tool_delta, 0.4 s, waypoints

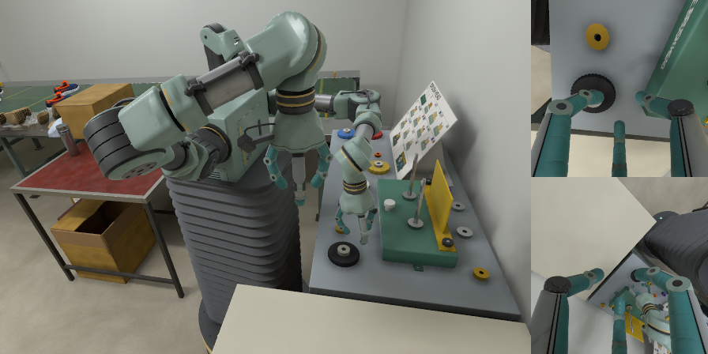R 29 333 475, 0 100 0, 6 0 100, 52, tips 0 -34 146, 30 17 146, -29 17 146. L 206 657 689, 11 99 -5, 84 -7 54, 52, tips 0 34 147, 30 -17 146, -30 -17 147. Base. Camera 736, -5 54 84, 100 10 0

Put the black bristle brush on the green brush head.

R500500500500500500499t500501500i500500500m500500500 L511453512508512502500i499499500m500500500 B500500500
